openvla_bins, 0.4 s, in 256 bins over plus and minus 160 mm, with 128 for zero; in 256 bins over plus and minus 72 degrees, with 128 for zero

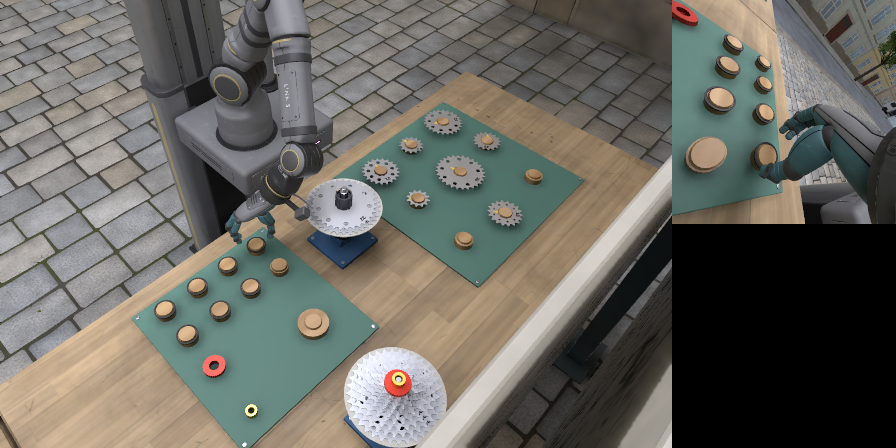R -169 25 1077, -2 65 76, -99 12 -12, 51, tips 13 7 105, 18 71 105, 3 71 105. Base. Camera 892, 1 -64 -77

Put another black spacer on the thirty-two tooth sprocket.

128 137 142 128 128 128 160 128 128 128 128 128 128 128 128 128 128 128 128
